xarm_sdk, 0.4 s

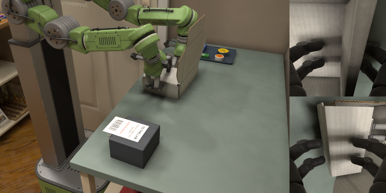R 493 -67 80, 5 56 -83, 8 82 56, 48, tips 18 -32 130, 18 32 130, -18 32 130, -18 -32 130. L 517 148 0, 1 -2 -100, 10 100 -2, 49, tips 18 33 131, 18 -32 131, -18 -32 131, -18 32 131. Base. Camera 775 -931 597, -31 77 -55, 93 38 0
right.set_servo_cartesian([492.9, -66.9, 80.1, 145.6, 0.0, 174.7])
right.set_gripper_position(325)
right.move_thumb(18.0, -32.3, 130.4)
right.move_index(18.4, 32.0, 130.2)
right.move_middle(-18.4, 31.9, 130.2)
right.move_ring(-18.4, -31.9, 130.4)
left.set_servo_cartesian([517.1, 148.1, 0.5, -179.0, 0.5, 174.4])
left.set_gripper_position(330)
left.move_thumb(18.0, 32.6, 130.9)
left.move_index(18.4, -32.4, 130.6)
left.move_middle(-18.4, -32.4, 130.9)
left.move_ring(-18.4, 32.1, 131.1)
base.move(0.0, 0.0, 0.0)

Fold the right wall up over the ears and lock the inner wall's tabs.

right.set_servo_cartesian([496.8, -39.4, 56.1, 148.5, 0.0, 174.8])
right.set_gripper_position(331)
right.move_thumb(18.0, -32.4, 130.4)
right.move_index(18.4, 32.1, 130.5)
right.move_middle(-18.4, 32.0, 130.4)
right.move_ring(-18.4, -32.1, 130.3)
left.set_servo_cartesian([514.6, 147.9, -14.0, -180.3, 0.1, 174.7])
left.set_gripper_position(400)
left.move_thumb(17.9, 31.7, 131.2)
left.move_index(18.4, -42.5, 137.3)
left.move_middle(-18.4, -39.7, 135.5)
left.move_ring(-18.4, 32.1, 130.6)
base.move(0.0, -0.1, 0.0)
